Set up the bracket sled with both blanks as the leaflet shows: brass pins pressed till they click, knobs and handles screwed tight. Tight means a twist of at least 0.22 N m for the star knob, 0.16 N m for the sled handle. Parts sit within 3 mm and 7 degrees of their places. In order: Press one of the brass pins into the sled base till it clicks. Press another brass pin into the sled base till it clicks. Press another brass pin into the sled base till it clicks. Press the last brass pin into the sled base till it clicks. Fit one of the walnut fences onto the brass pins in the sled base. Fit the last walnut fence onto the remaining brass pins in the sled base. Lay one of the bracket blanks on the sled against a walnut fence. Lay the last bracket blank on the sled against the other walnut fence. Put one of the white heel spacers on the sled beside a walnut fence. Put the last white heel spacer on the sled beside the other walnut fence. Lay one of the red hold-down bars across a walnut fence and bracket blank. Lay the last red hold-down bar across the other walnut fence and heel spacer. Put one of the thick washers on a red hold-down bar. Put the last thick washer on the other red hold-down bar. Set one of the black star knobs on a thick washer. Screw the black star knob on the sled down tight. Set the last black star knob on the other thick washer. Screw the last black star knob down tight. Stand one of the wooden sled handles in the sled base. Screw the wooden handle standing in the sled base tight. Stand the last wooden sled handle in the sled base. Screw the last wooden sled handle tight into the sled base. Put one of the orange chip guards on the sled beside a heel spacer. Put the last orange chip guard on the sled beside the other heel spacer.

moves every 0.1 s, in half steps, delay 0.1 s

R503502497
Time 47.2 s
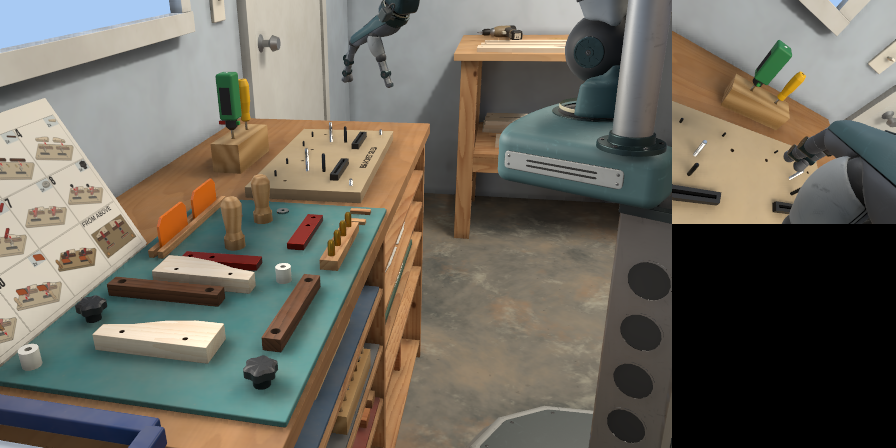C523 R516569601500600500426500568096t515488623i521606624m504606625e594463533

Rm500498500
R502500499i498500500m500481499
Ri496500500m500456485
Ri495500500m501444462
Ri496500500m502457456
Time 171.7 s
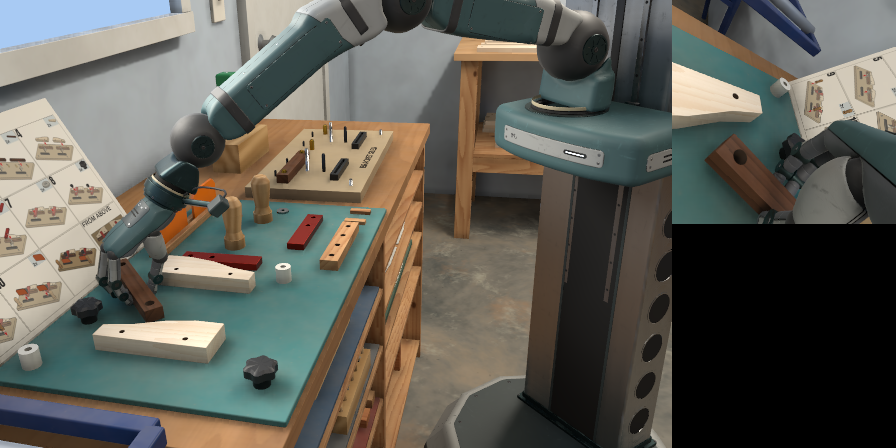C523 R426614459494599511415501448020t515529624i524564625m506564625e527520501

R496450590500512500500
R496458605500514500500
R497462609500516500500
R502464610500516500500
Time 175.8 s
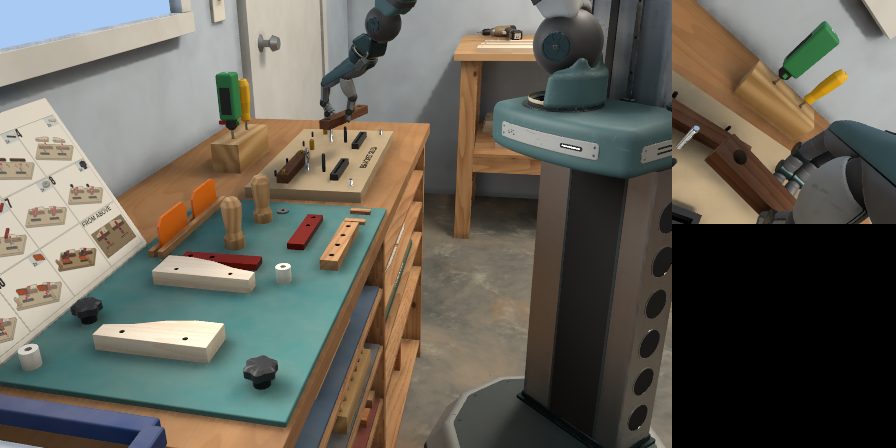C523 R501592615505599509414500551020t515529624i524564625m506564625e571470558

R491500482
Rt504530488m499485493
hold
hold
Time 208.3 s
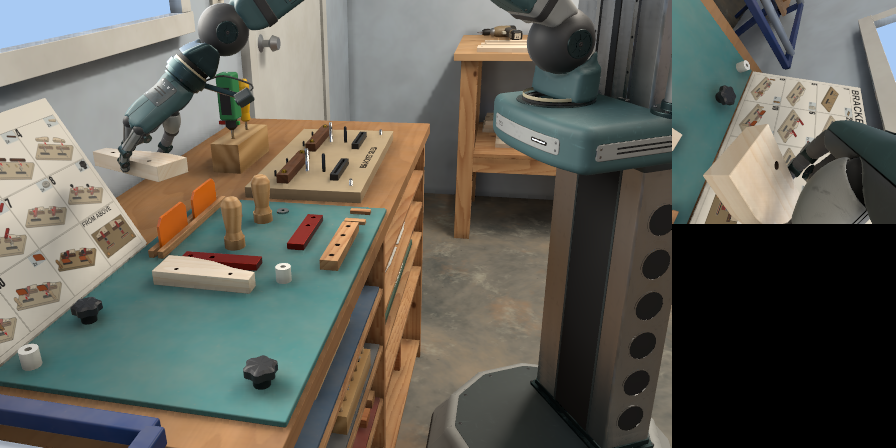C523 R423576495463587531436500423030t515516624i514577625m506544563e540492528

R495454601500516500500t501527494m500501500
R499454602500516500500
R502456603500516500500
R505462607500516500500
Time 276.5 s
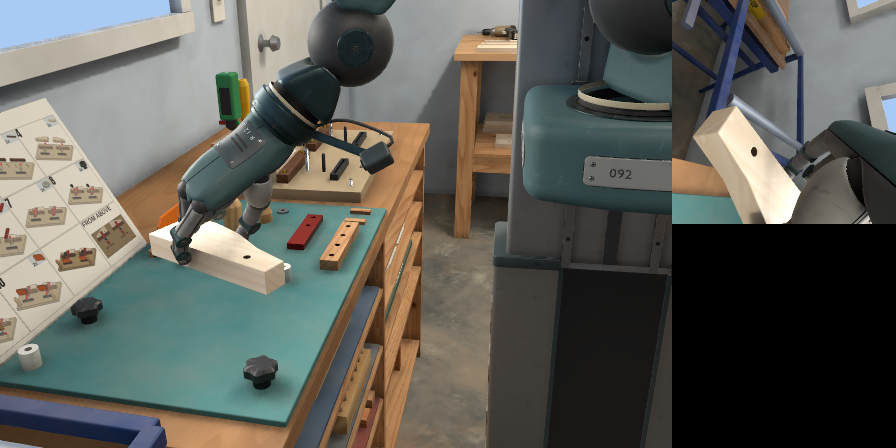C523 R469572397471588537421500439031t516515624i516578625m506545563e541439399

R502562568502522499500
R508566574502522499500
R511566578502522501500
R514566579501524502500
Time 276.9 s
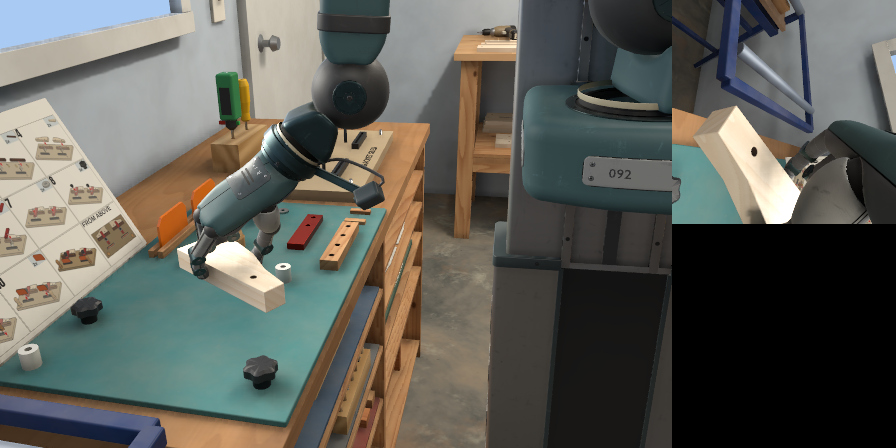C523 R470585414478588541412501452031t516515624i516578625m506545563e528448405

R516568581500524500500
R521568581502522499500
R525566580502522501500
R525560576502520501500
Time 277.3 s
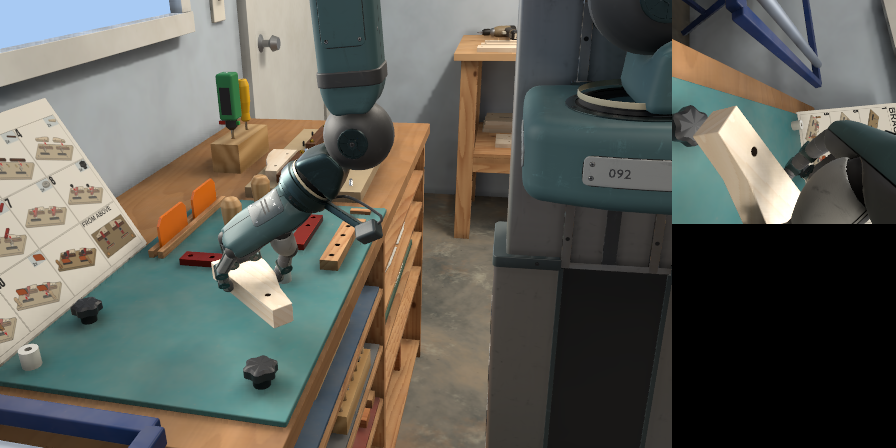C523 R473599431485588545405500467031t516515624i516578625m506545563e516460417

R527552567502518499500
R523540554500514500500
R520530540500510500500
R513518525
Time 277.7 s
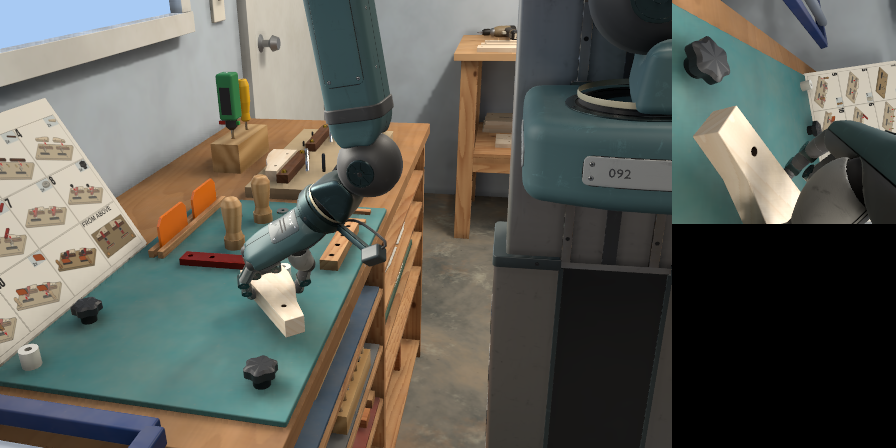C523 R477609443490588546402501478031t516515624i516578625m506545563e511471428

hold
R506502507500500500500
hold
hold
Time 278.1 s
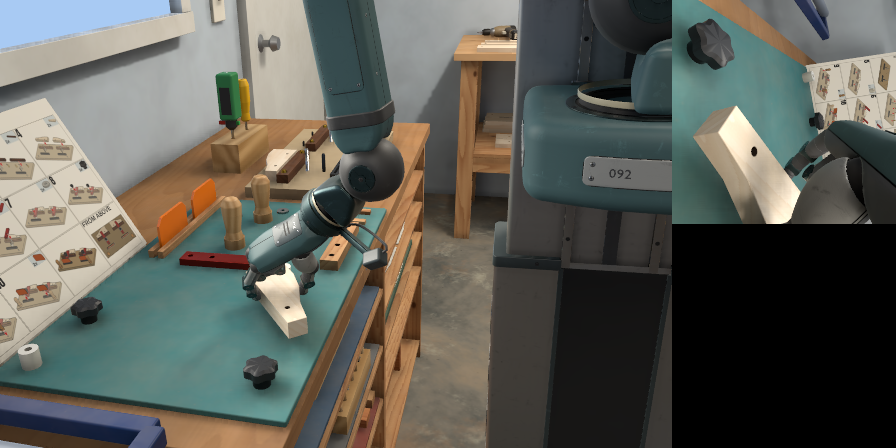C523 R479611445492588547402501481031t516515624i516578625m506545563e510474430

hold
hold
R507504504
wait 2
R505512503501500502500
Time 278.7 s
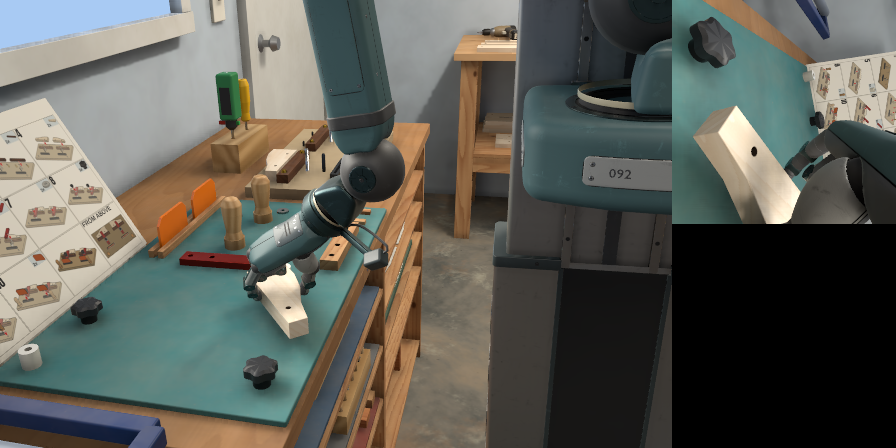C523 R479611446492588547402501481031t516515624i516578625m506545563e510474431

R503522503
R501524504
R503520503
hold
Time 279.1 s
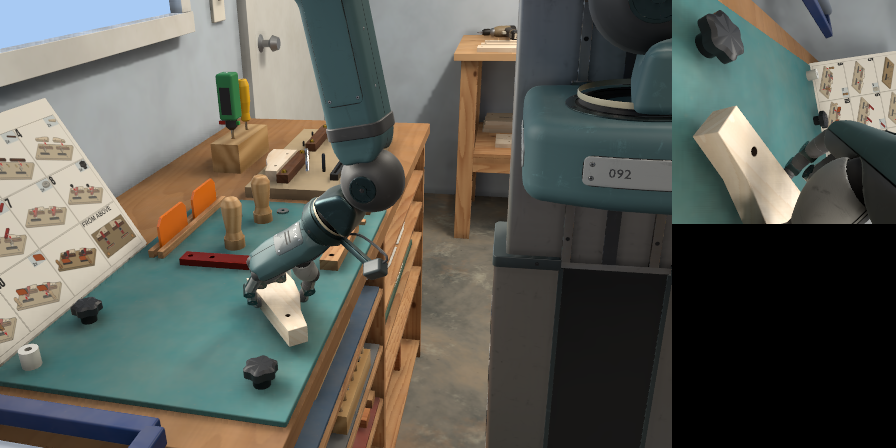C523 R478615446491588547402500481031t516515624i516578625m506545563e508478431

R505504503
hold
hold
R505504503
R505506503
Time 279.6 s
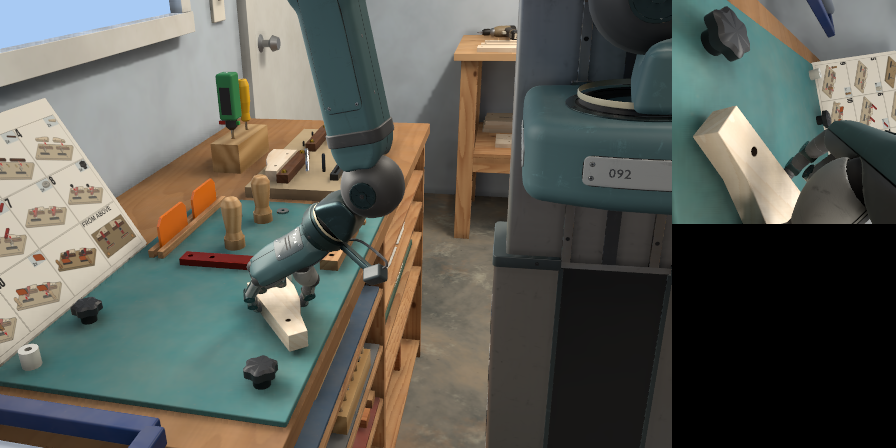C523 R478616446491588547402500481031t516515624i516578625m506545563e508479432

R503508503500498500500
R503508503
R505508503
hold
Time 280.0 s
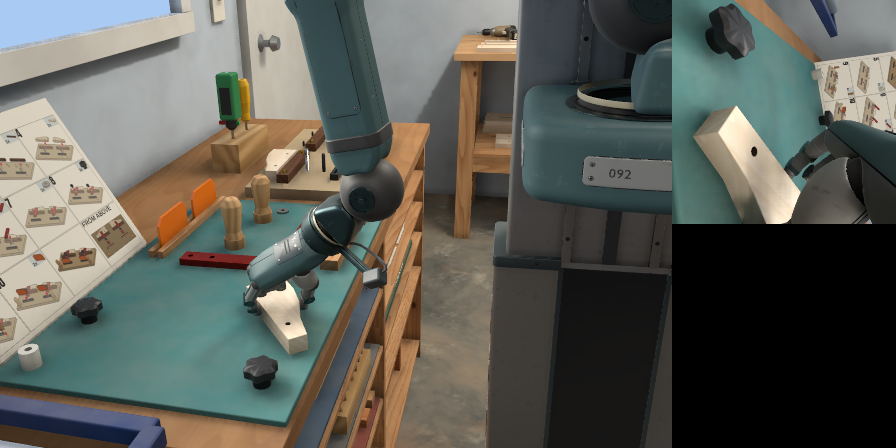C523 R478617446491588548402501480031t516515624i516578625m506545563e507480432

R505502503
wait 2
Rt501514498i501486498
Rt499500500i500499500
Rt500498500i500502500
Rt500496500i500504500
Rt500490500i500510500m500499503
Rt500488500i500512500m500499506
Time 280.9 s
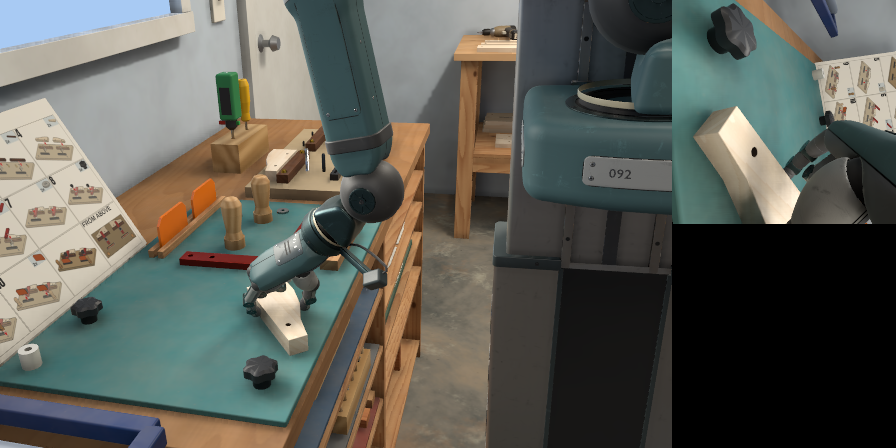C523 R478617446491588547402501480035t516513624i516580625m506545563e507481432

Rt499493500i499507500
Rm500500506
Rt500501500m500500506
Rt500501500i500499500
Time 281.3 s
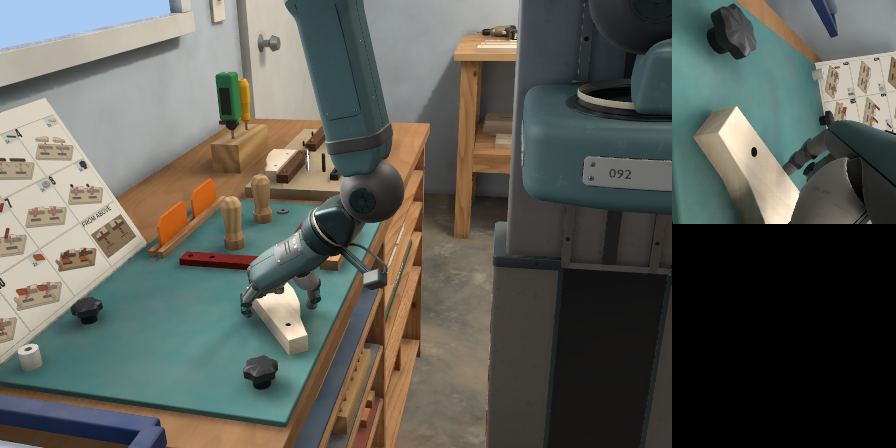C523 R478617446491588548402501480049t515503624i515590626m506544569e507481432

Rt500501500
hold
hold
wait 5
R505494503
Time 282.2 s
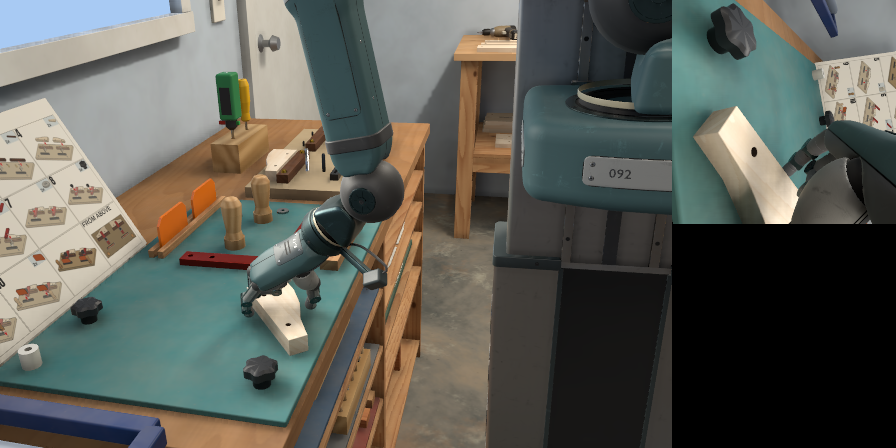C523 R478617446491588548402501480048t515504624i515589626m506544574e507481432

R505480503
R504468505500500500500
R504462505
R505470503
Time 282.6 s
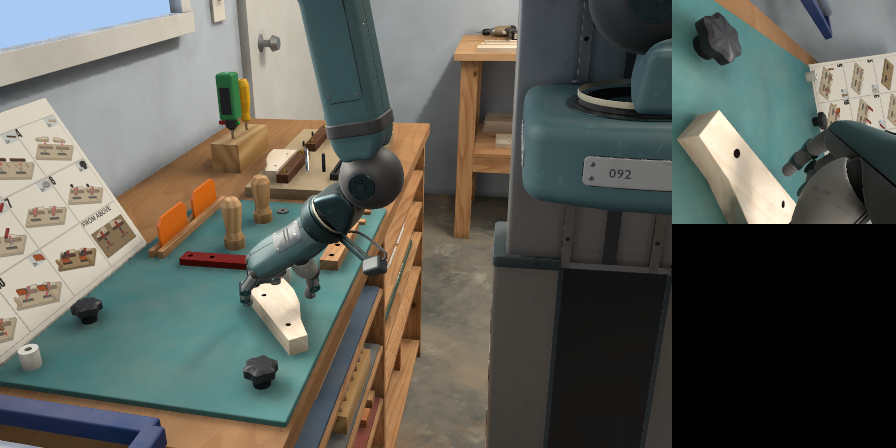C523 R478612446491588548402501480048t515504624i515589626m506544574e509476431

R505488503
hold
hold
hold
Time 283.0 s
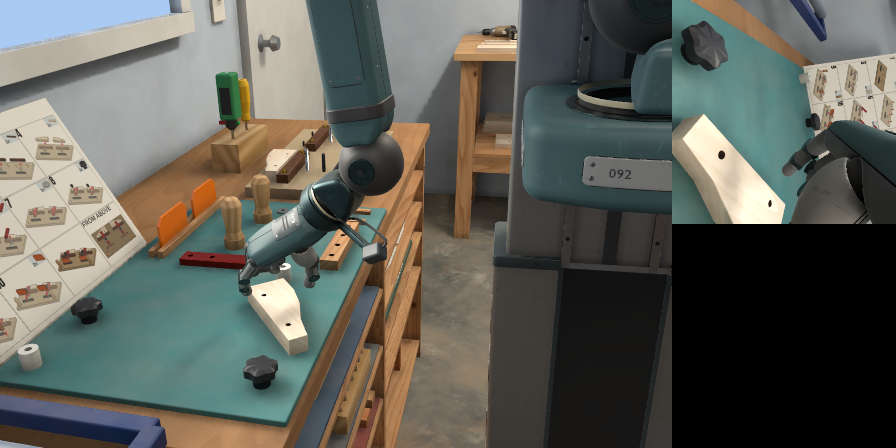C523 R478609446491588547402501480048t515504624i515589626m506544574e511472430

hold
Rt500499500i501502500m500500504
Rt500494500i504508500m499502521
Rt500488499i506510500m498523542
Rt500486499i506511500m500555546
Rt500489498i505507499m501554530
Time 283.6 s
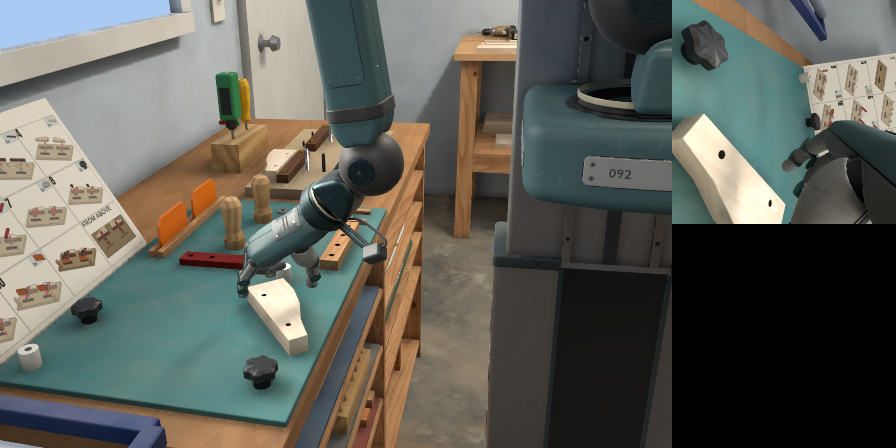C523 R478609446491588547402501480057t515499624i518596626m505546595e511472430

Rt500494499i503506499m502537511
Rm501519500
hold
hold
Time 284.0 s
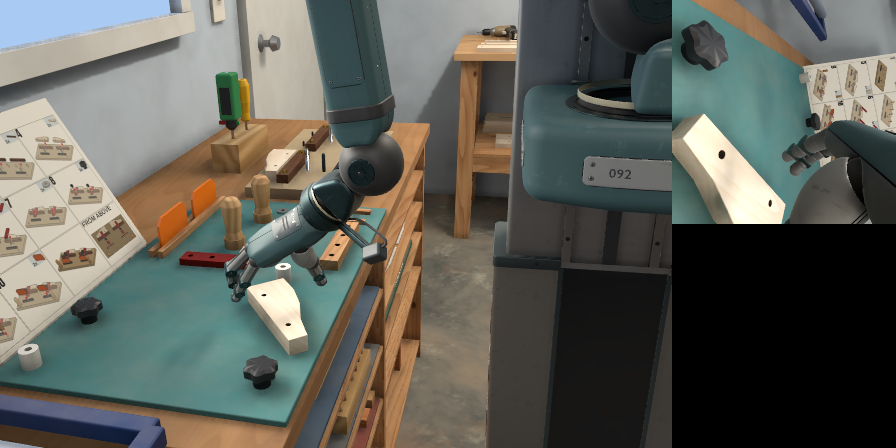C523 R478609446491588547402501480096t515488623i523605625m506599626e511472430

R502496499491508498500t500510501i500495501m500495499
R496492495481516497500t500512502i500489501m500488500
R496490493476520496500t500515501i500487501m500488500
R495490491476522496500t500505500i501489500m500489500
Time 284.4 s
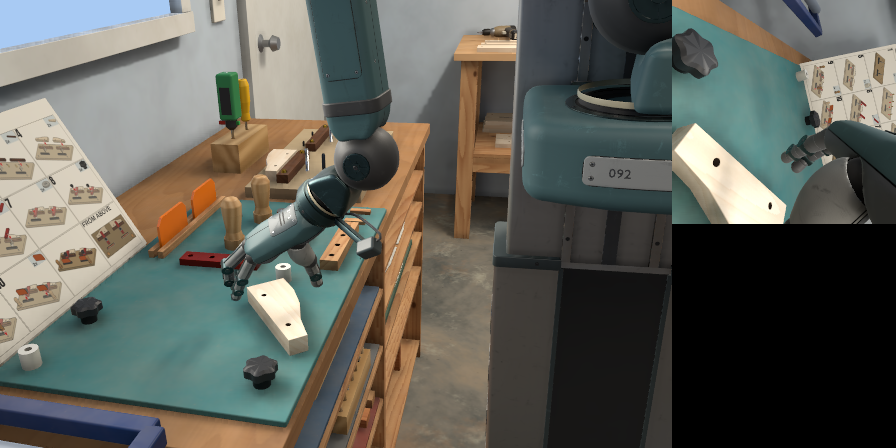C523 R478608445495591542401501486090t515495624i523600626m506600625e513469429

R493490491474524495500t500504500i501496500m500495500
R493490491474526495500i500501500m500499500
R493488491476526494500t500508500i500498500m500498500
R495488489476526494500t499500500i500501500m500499500
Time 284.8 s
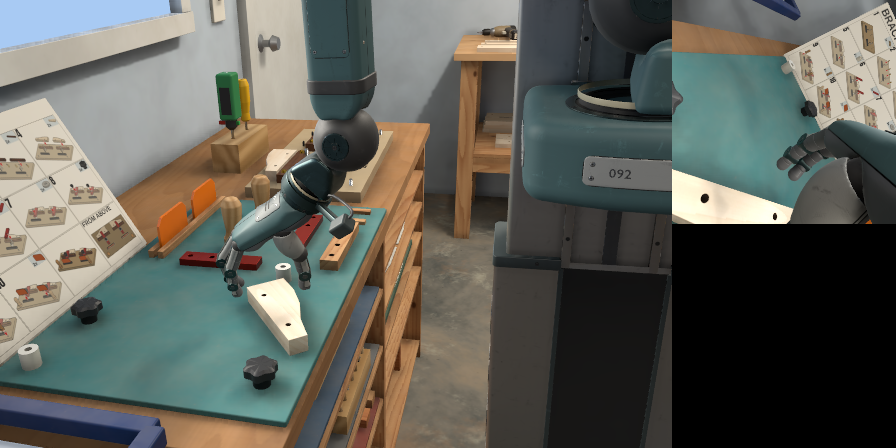C523 R476606442503596526400503502074t515502624i524591626m506590625e516464427

R495490489478526494500t500506500i500497500m500496500
R495490491478526494500t500498500i500499500m500499500
R495492489478528494500
R495492489479528493500t500498500m500501500
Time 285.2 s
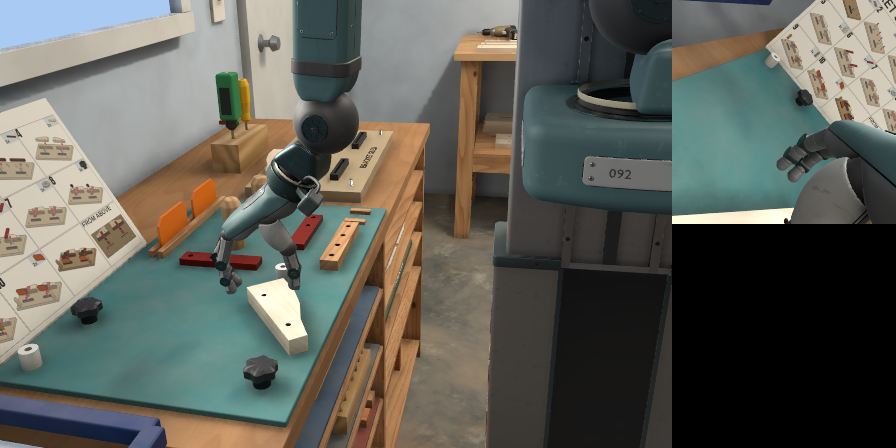C523 R474603438512599505403510523067t515506625i524590626m506588625e518460425

R495494489479528493500
R497494488481530493500
R497494488481530491500
R497496488483530490500
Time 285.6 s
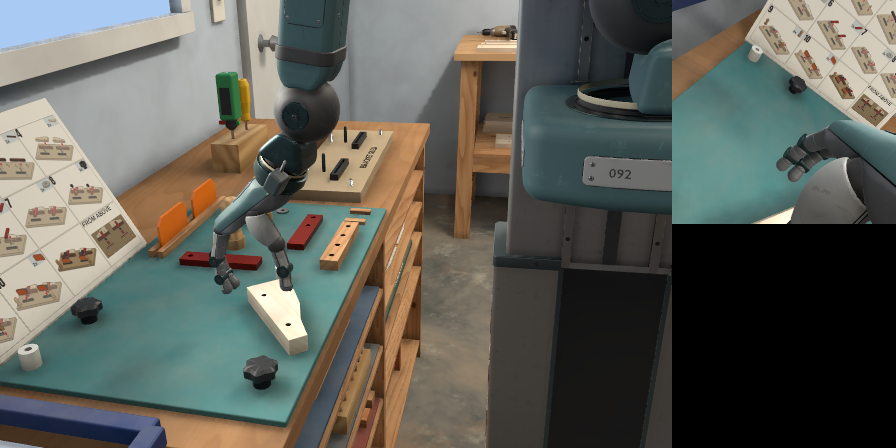C523 R473602434516598486411520542070t515505625i524589626m506589625e520458424

R497498488483530492500
R496496487483530492500
R496496487485530490500
R496498487485530490500
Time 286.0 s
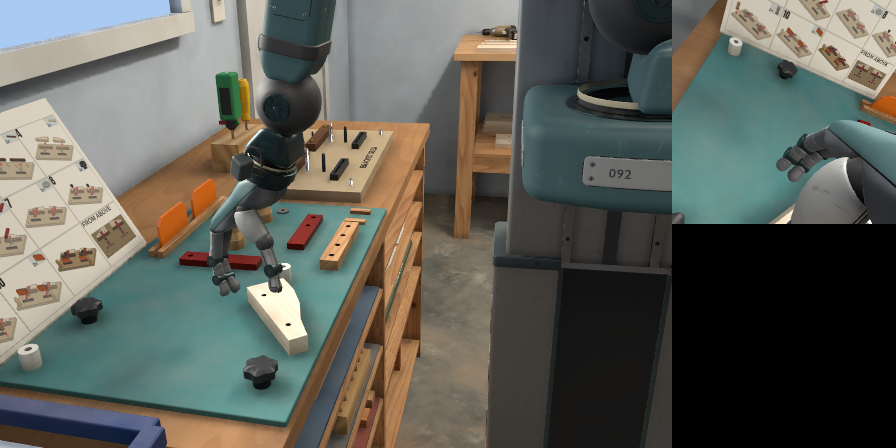C523 R471600431517594469425532558070t515505625i524589626m506589625e520458423

R498500486487532489500
R498500486487532489500
R500500484489530489500
R499500482489530489500
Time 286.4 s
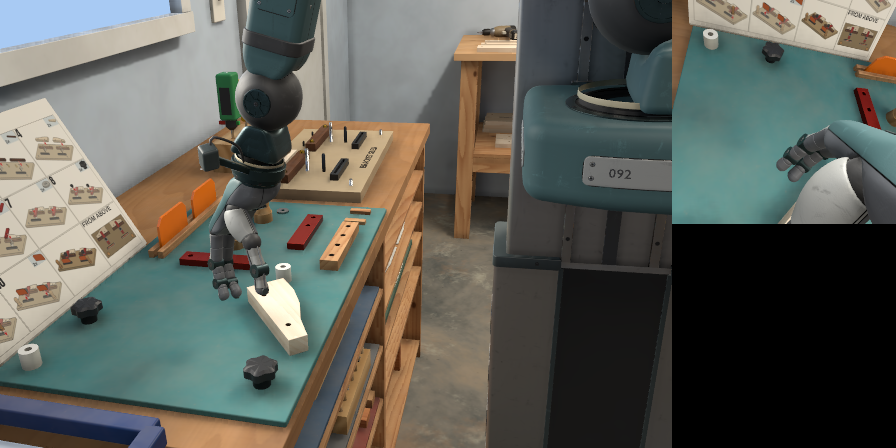C523 R470600427515588456444545570070t515505625i524589626m506589625e519458421

R497500482490532488500
R500500484490532488500
R500502484492532488500
R499502482494532487500
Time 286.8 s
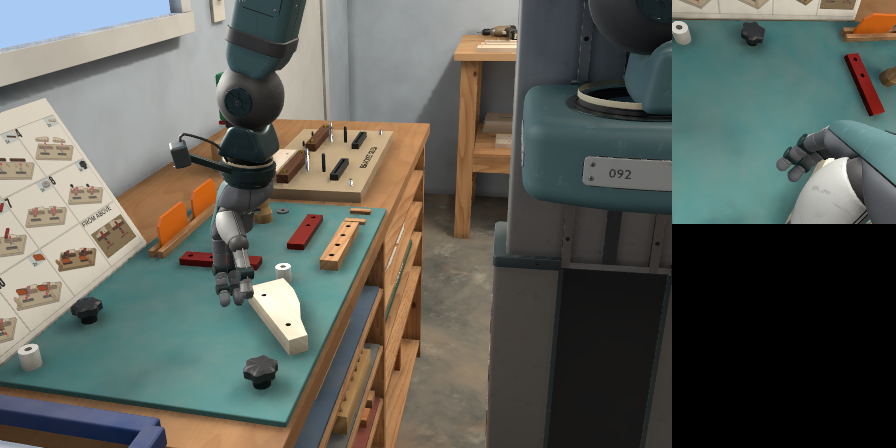C523 R469599423511583446466554577070t515505625i524589626m506589625e518459419

R498502480494532487500
R500502479496532485500
R500500479498532484500
R500500479498532486500
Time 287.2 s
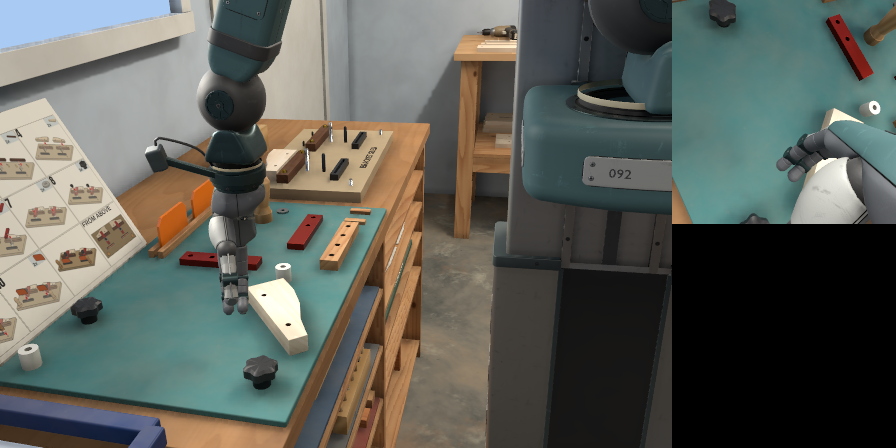C523 R468599419506580440492560579070t515505625i524589626m506589625e516460417

R498502480500532485500
R500502479502532485500
R500502479502532485500
R502502479504532484500
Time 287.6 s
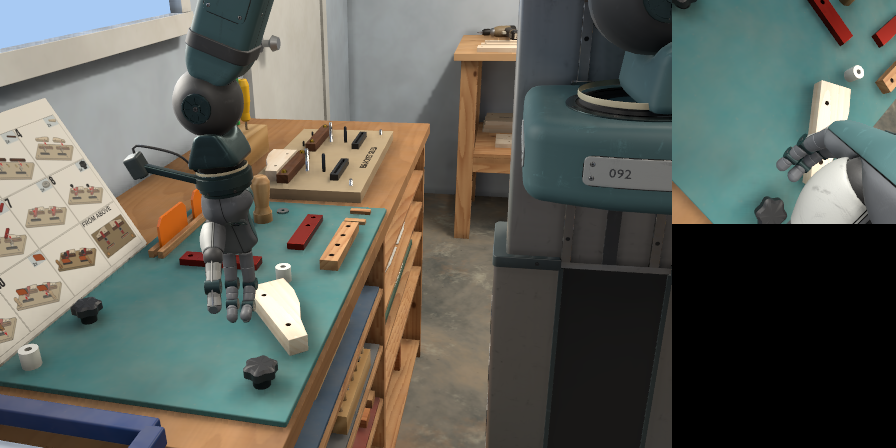C523 R467599414499579439519560578070t515505625i524589626m506589625e514462414

R500502477506530484500
R500502477506530484500
R502500477508530483500
R502500479508530485500
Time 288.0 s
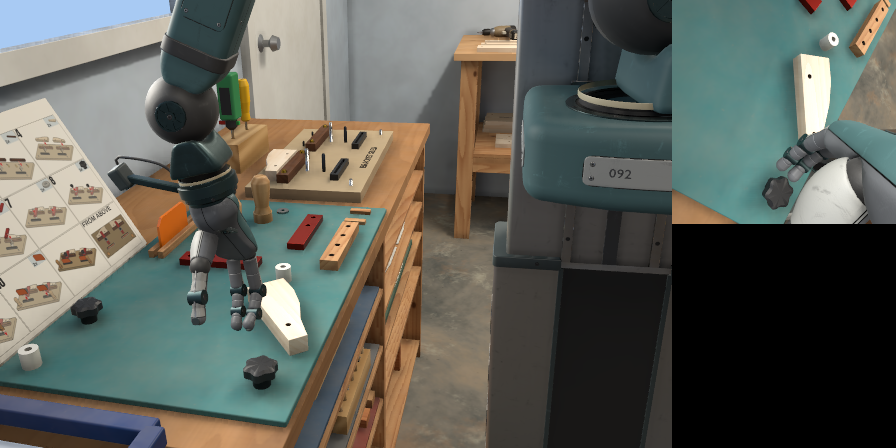C523 R466600409495582442544553572070t515505625i524589626m506589625e512464410

R502502477510530485500
R502502477512530484500
R502502477512528484500
R502502477514528484500
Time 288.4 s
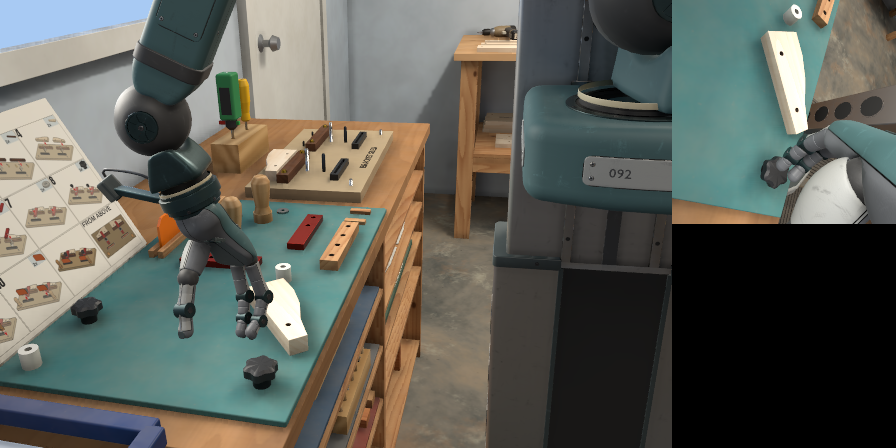C523 R465600404493587451566541563070t515505625i524589626m506589625e510467406

R502504477516528483500
R502504477517526485500
R501504475517526487500
R501502475519526486500
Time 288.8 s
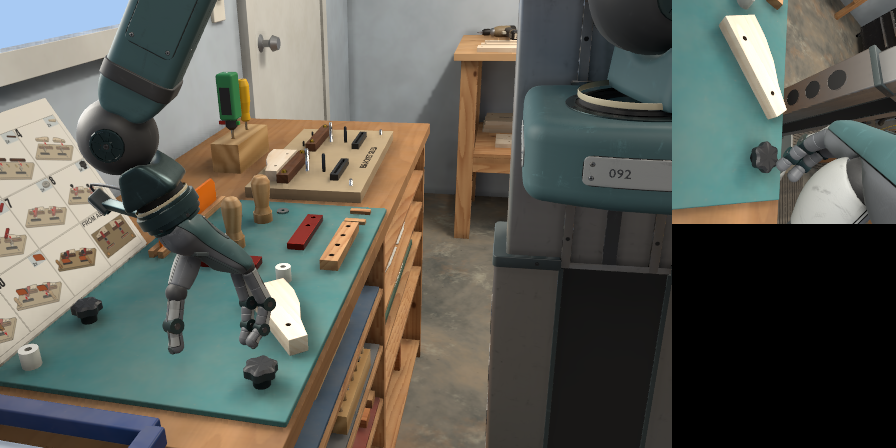C523 R465600399495593463582525551070t515505625i524589626m506589625e507471401

R502502477519522486500
R502504479516518489500
R501504483514516492500
R503502487511512495500
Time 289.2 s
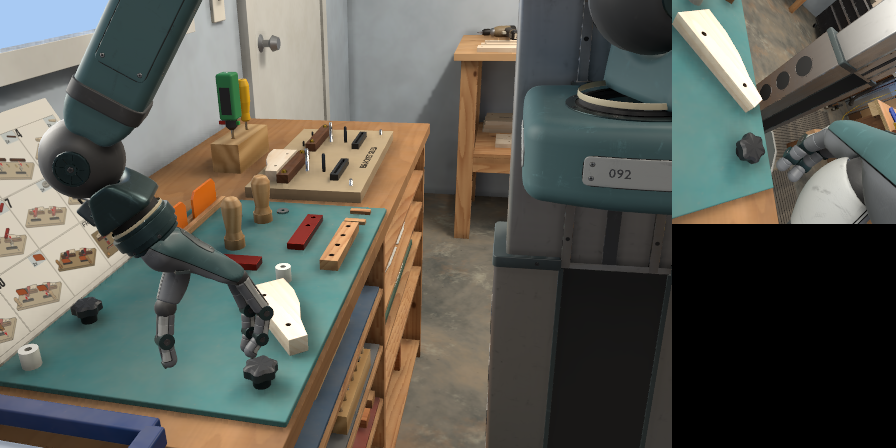C523 R465601395498597475591512539070t515505625i524589626m506589625e504477396

hold
hold
R506502498500500500500
hold
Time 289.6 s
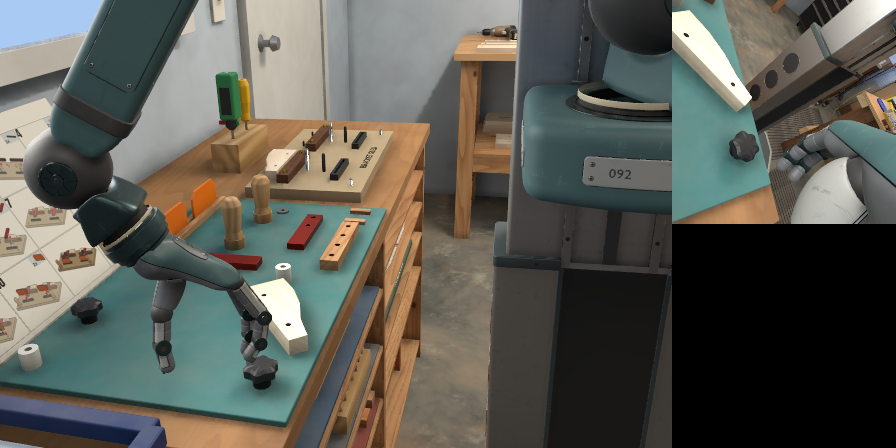C523 R465601394500598482594506534070t515505625i524589626m506589625e503478395

R503500497 B499500500
B493500500
B481500500
B467500501
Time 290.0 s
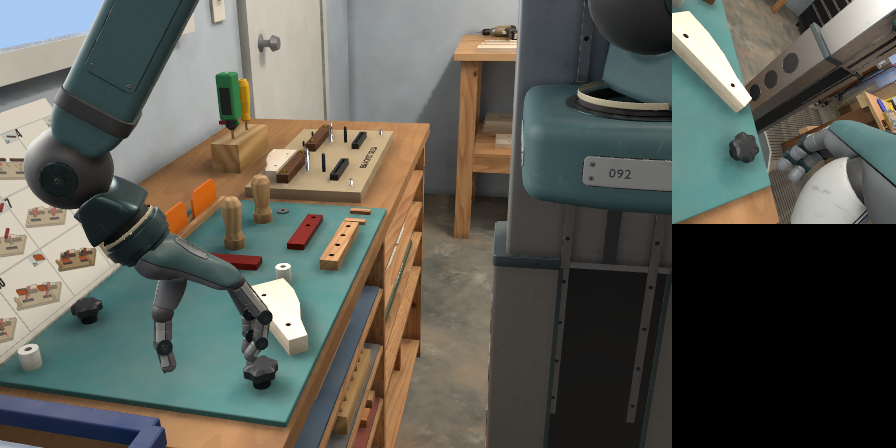C523 R465601394500598482594506534070t515505625i524589626m506589625e503478396

B456500501
B448500501
B442500501
B439500501
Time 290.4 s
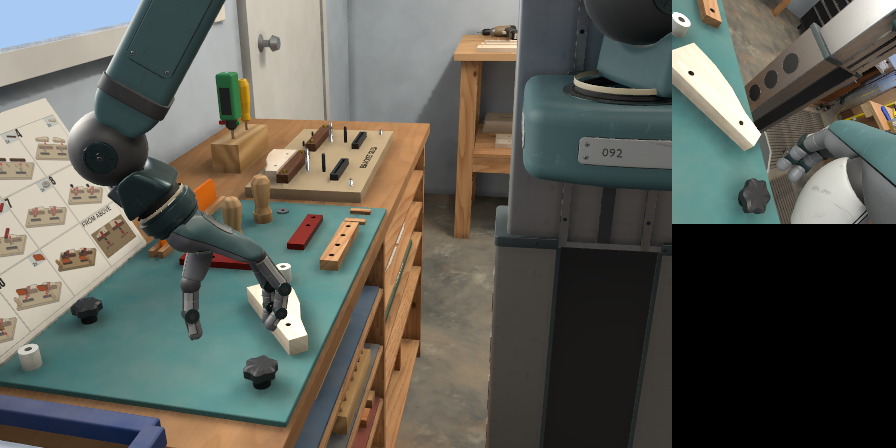C523 R470601412500598482594506534070t515505625i524589626m506589625e508479413

B441500501
B445500501
B452500501
B463500501
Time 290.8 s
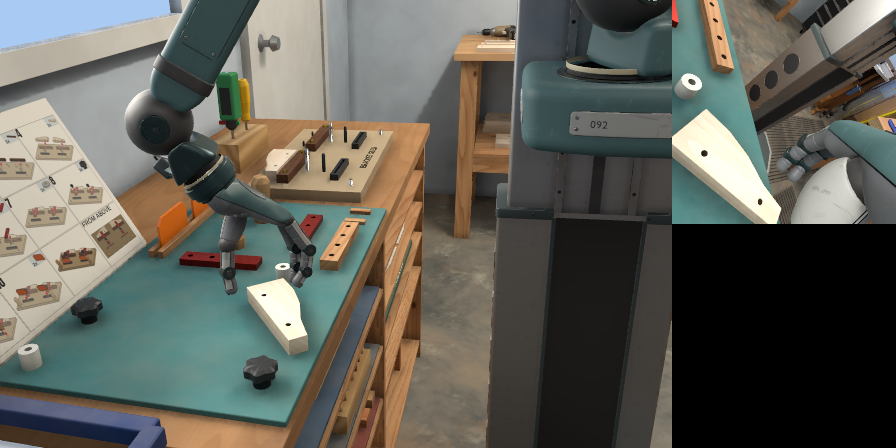C523 R476601437500598481594506534070t515505625i524589626m506589625e514479438

B475500501
B488500500
hold
hold
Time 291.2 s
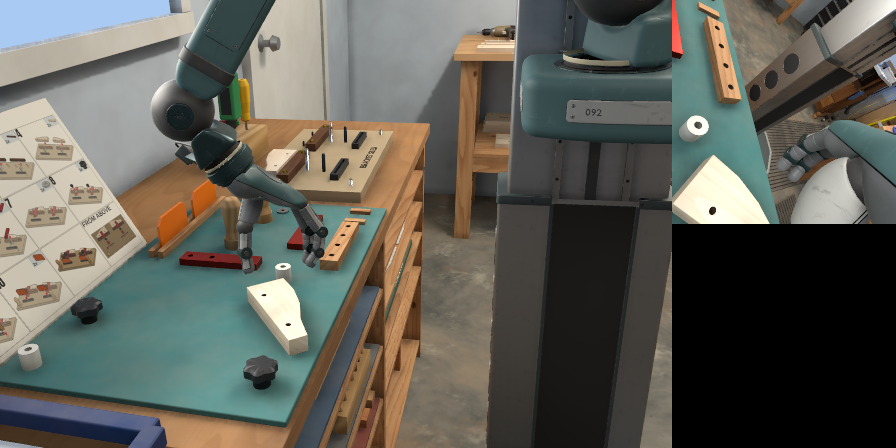C523 R479601448500598481594506534070t515505625i524589626m506589625e517478450

hold
hold
R505520495
R506540490500498500500
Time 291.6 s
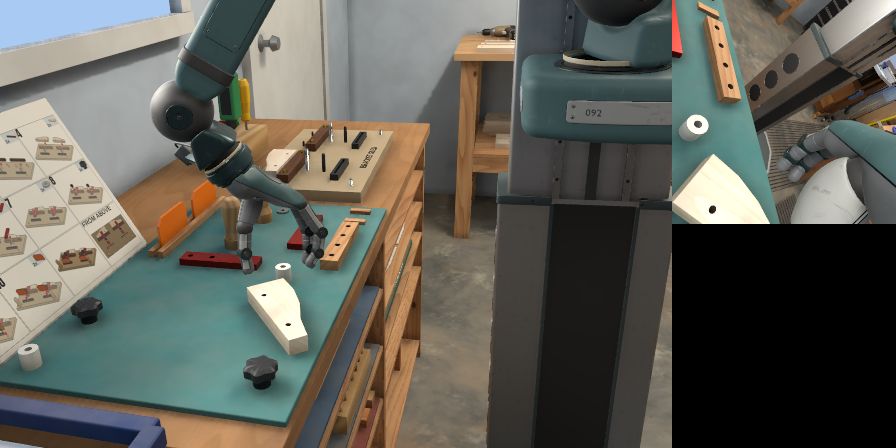C523 R479601448500598482594506534070t515505625i524589626m506589625e517478449

R503544489
R502534491
R505518495
R503506497
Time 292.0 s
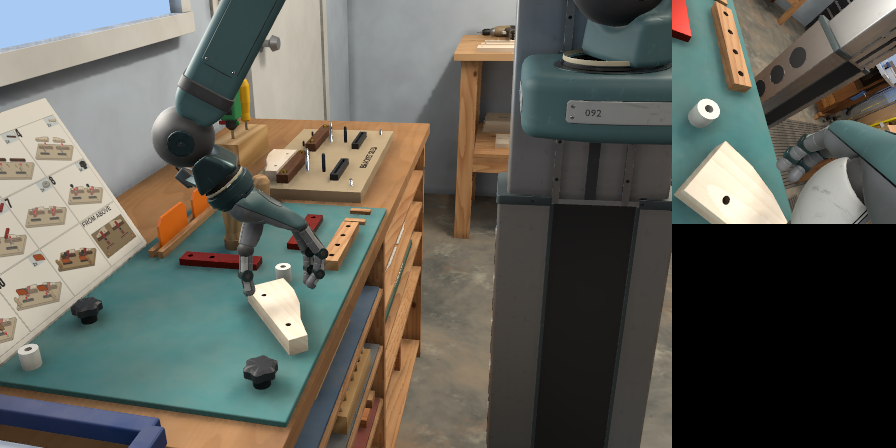C523 R479608447501598482593506535070t515505625i524589626m506589625e515485448

hold
R503500497
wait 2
R505500495
R504500493
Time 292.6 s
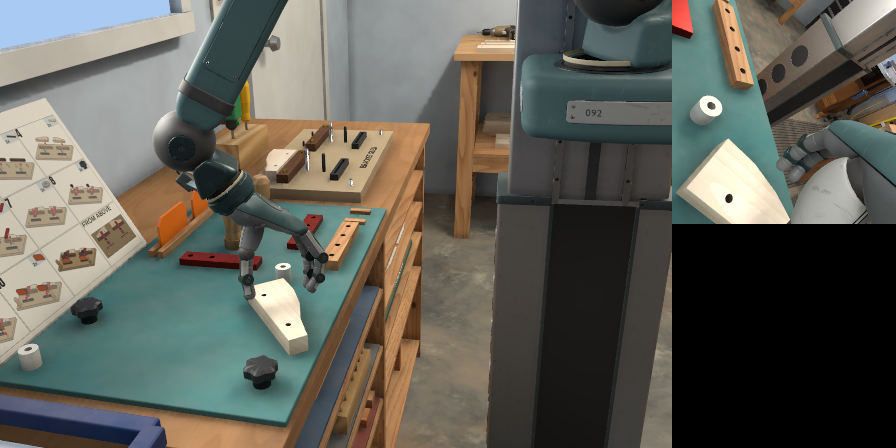C523 R479610446501598482593506535070t515505625i524589626m506589625e514485448

hold
R503500497500500500500
R503500497
hold
R503504497
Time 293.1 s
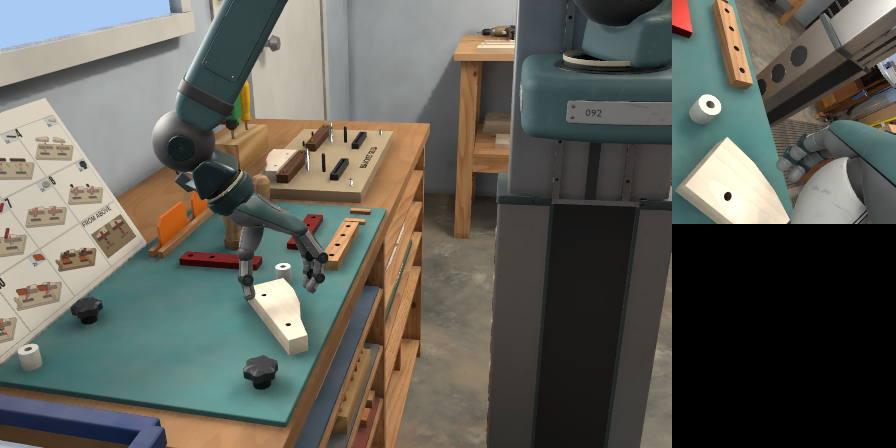C523 R479610446501598482593506535070t515505625i524589626m506589625e514485448

R504516499
R504530501
R504532501501502502500
R504526499
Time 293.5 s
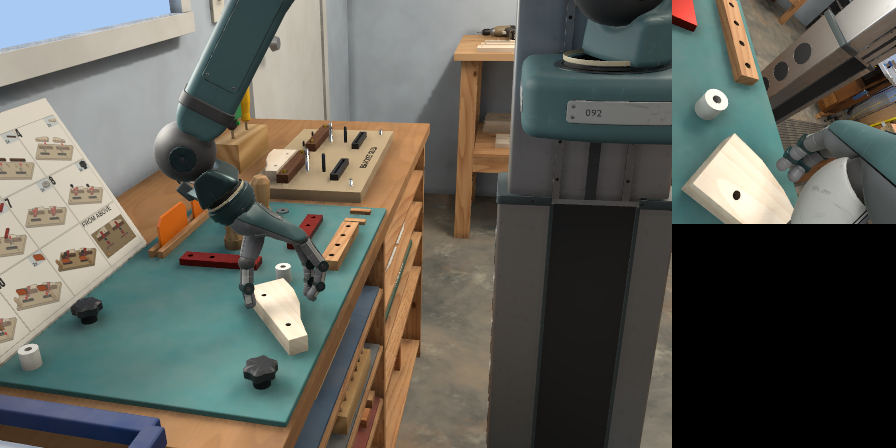C523 R479614446501598482593506535070t515505625i524589626m506589625e513488448

R504516499
hold
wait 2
Rt500504500i500496500m500495500
hold
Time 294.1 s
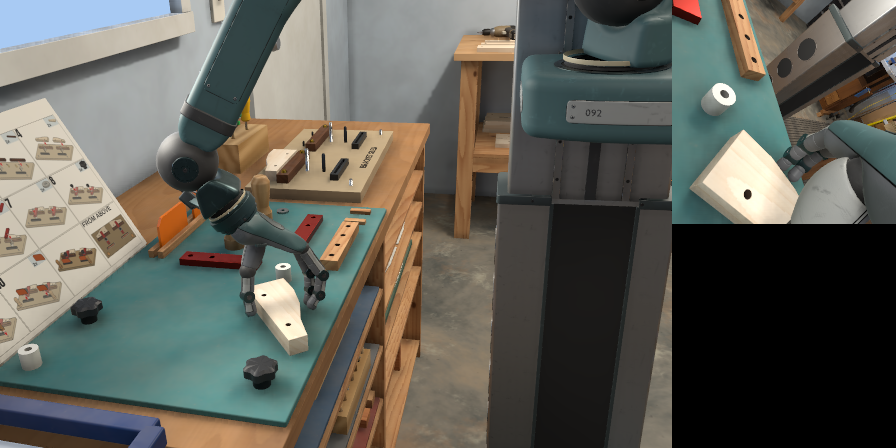C523 R479617446500598482594506535070t515505625i524589626m506589625e513490448

Ri500496500m500495500
Rt500504500i500496500m500495500
Ri500496500m500495500
Rt500503500i500496500m500495500
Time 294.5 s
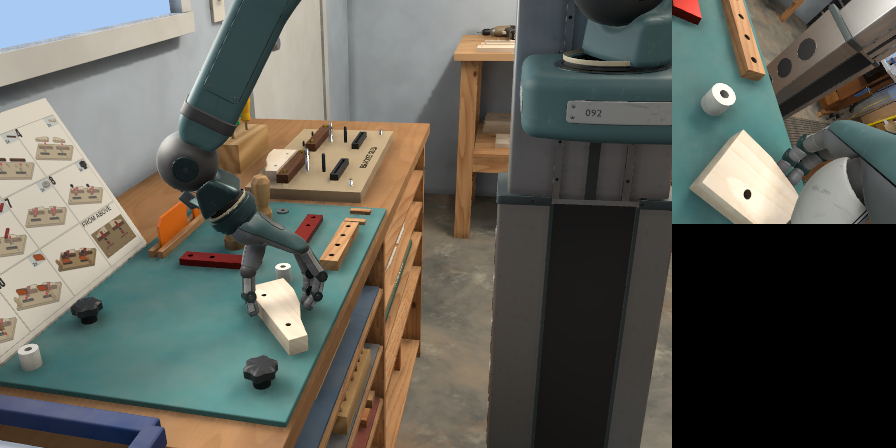C523 R479617446500598482594506535061t515508625i524585626m506583625e513490448

Rt500504500i500495500m500495500
Ri500495500m500495500
Rt500504500i500495500m500495500
Rt500499500i500498500m501500500
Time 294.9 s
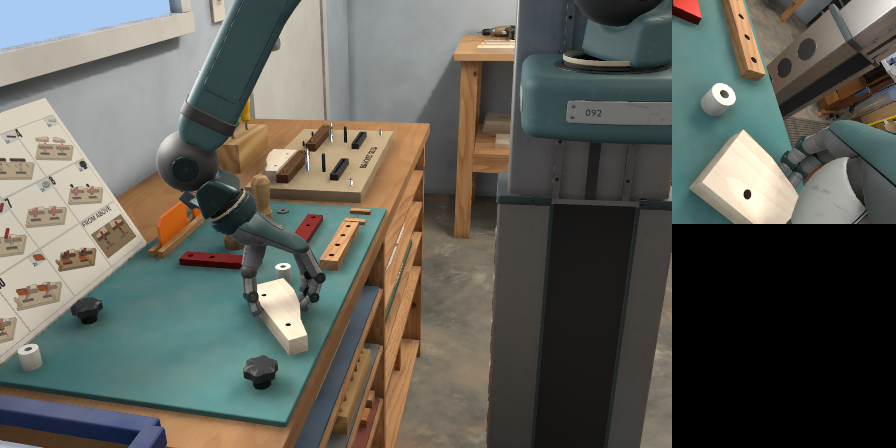C523 R479617446500598482594506535051t515512625i524579626m506577625e513490448

Rt500509499i500496499m500496499
Rt501520497i499492499m500492498
Rt502528494i499488498m499488496
Rt502526495
Rt502527494i499485497m500485496
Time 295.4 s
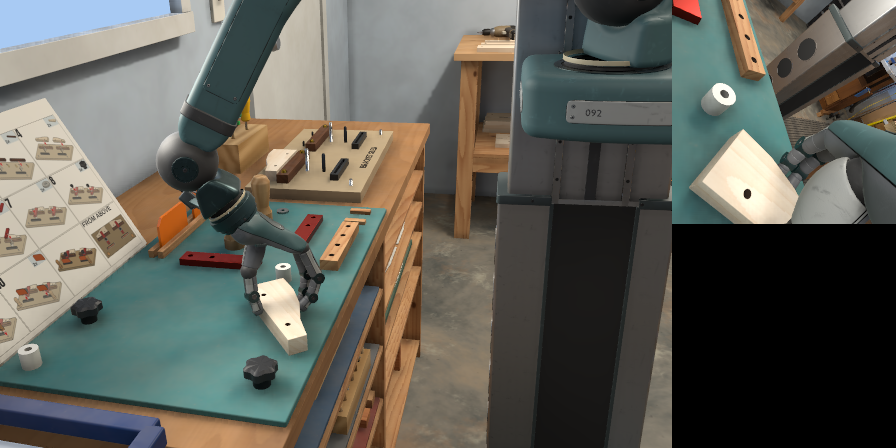C523 R479617446500598482594506535047t515515624i524578625m506576625e513490448

hold
hold
R503470497496496501500m499486496
R501440498493490504500
